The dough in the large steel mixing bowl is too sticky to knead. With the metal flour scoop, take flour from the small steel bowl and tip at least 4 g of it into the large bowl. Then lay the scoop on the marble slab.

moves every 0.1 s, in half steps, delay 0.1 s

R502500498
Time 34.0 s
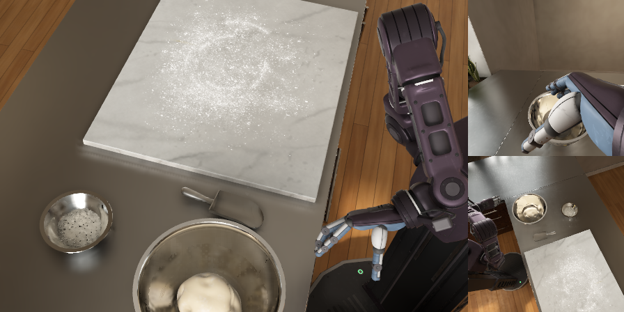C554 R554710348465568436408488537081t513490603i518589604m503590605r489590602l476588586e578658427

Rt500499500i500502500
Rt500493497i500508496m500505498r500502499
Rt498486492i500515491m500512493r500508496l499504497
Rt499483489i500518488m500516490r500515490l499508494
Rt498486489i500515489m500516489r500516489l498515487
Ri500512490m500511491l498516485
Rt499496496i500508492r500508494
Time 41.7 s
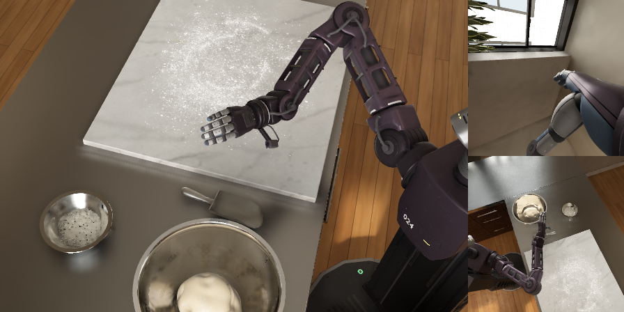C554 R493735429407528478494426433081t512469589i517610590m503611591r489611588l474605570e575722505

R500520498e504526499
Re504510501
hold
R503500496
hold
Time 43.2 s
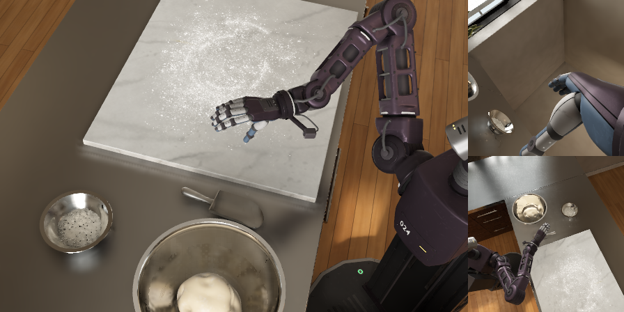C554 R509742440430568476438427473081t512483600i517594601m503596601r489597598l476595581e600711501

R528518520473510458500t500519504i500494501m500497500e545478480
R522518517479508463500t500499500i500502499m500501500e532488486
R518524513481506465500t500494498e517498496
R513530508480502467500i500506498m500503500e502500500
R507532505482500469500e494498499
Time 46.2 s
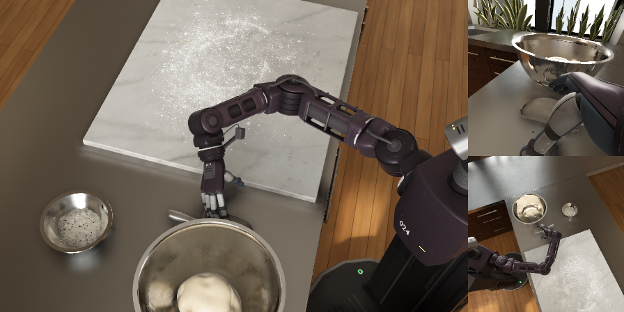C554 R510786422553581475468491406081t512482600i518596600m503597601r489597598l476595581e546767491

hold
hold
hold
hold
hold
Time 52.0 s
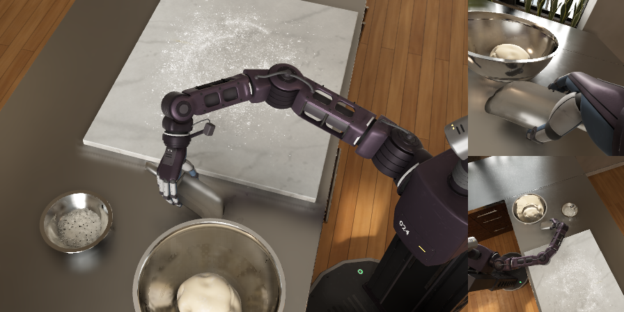C554 R482779425536591480447502415060t513503604i517577605m503573605r489569602l477572592e538746479

R422444526509546538500
R423450520513546538500
R421460514515546538500t502543491r501493499
R418472509517546539500
R419482503519542541500e486478466
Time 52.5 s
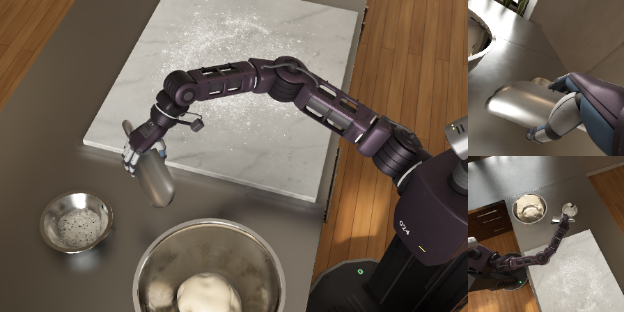C554 R460765432496598482419486443060t513503604i517577605m503573605r490570602l477572592e539740478

R418490497520540543500r500494500e484478455
R416498491522534543500e476494442
R417506485525528542500e466510427
R422514481523524535500e465524417
R434518481522518529500r501495499e469536417
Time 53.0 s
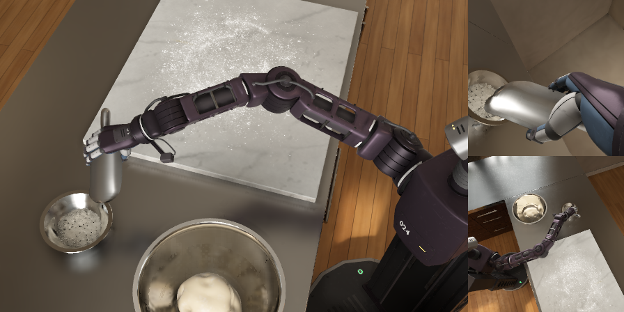C554 R434763433456589510413460471060t513503604i517577605m503572605r489569602l477572592e534737465

R452518483517512521500e476538426
R467514488512506514500
R483508492509504509500
hold
hold
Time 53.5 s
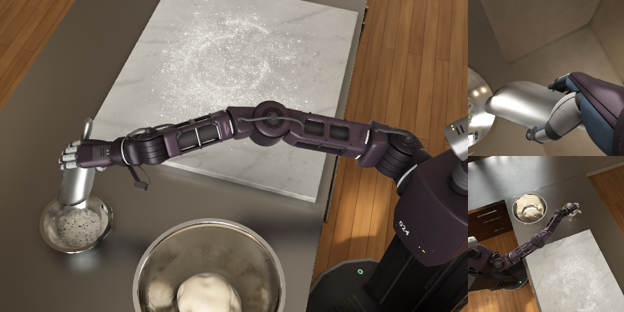C554 R421766431444578526418450474060t513503604i517577605m503572605r490570602l477572592e528744447

hold
hold
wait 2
R506498499
hold
hold
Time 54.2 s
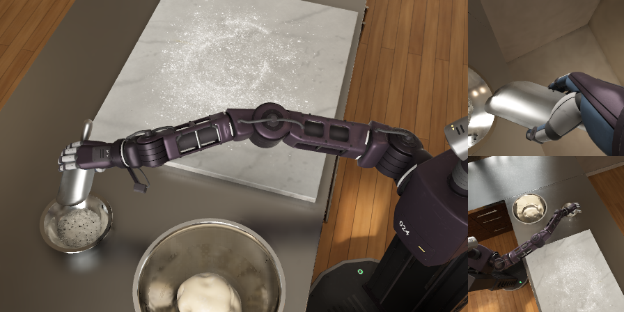C554 R421766430443578527418449473060t513503604i517577605m503572605r490570602l477572592e528745447

Rt501542491r501494500
R505502497
R508526497504502501500
R510554497508504501500
R511570495510504501500
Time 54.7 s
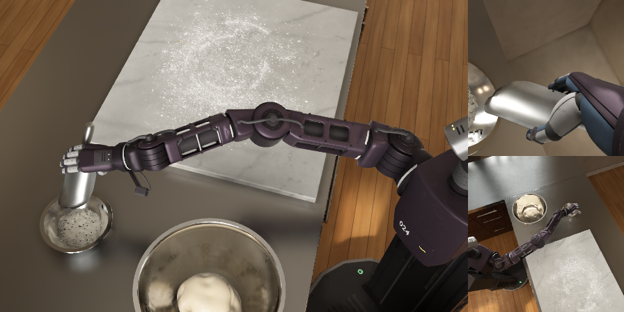C554 R421769430443577528418449473059t513503604i517577605m503572605r490570602l477572592e528745448

R507568495510504501500
R506550499496502499500
R506530503482502498500
R505516505472502496500
R504512499470502498500
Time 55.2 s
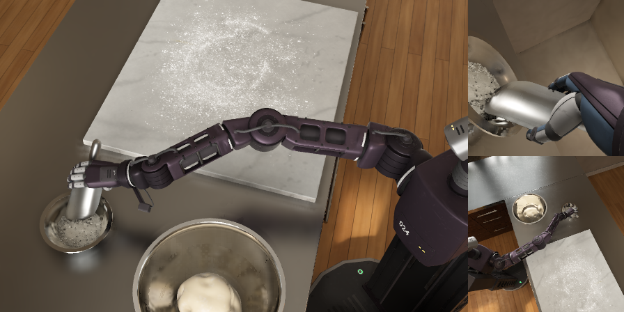C554 R422785430445579527417449478059t513503604i517577605m503572605r490570602l477572592e528752450

R506508489474500498500
R507506481482500498500
R507502477488500498500
R507502475490500499500
R510500473
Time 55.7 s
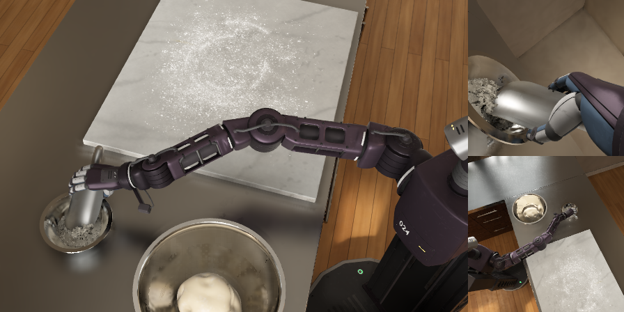C554 R423787426446584512416448488059t513503604i517577605m503572605r490570602l477572592e528754451

R510500473496500499500
R508500473496500499500
R507500475494500499500
R507500481486500498500
R505500491478500497500
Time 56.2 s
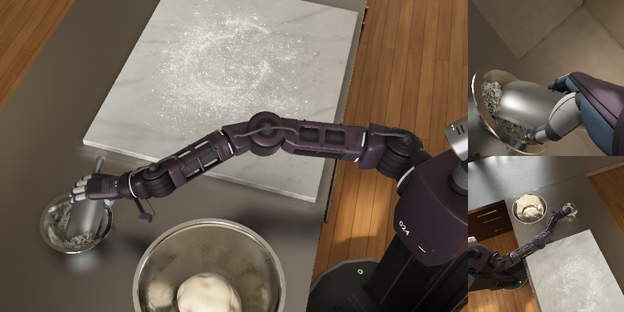C554 R424788419447585507415448491059t513503604i517577605m503572605r490570602l477572592e527754448

R502498498474502498500
R502494502472502498500
R504494501472502496500
R506496501472504496500
R504496499472506498500
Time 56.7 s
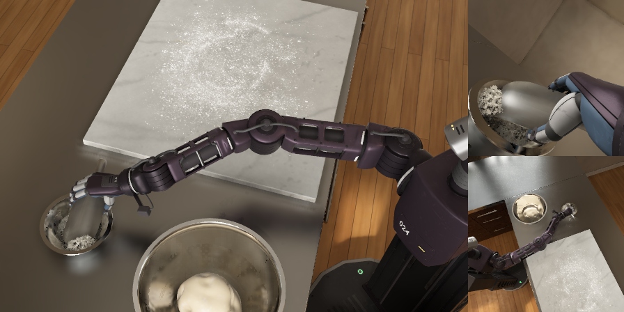C554 R424788418450586487413450505059t512503604i517577605m503572605r490570602l477572592e528756451

R504496499470506498500
R504492503470504498500
R505486507472502498500
R505478509472502498500
R505470511474502498500
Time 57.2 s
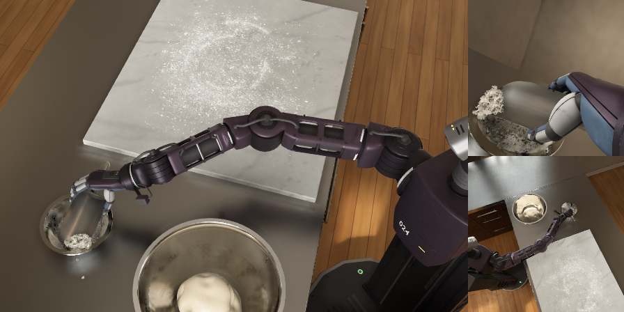C554 R424786418451581467413456521059t512503604i517577605m503572605r490570602l477572592e528757455

R505466509476502501500
R503470506482502500500
R503480505490502501500
hold
hold
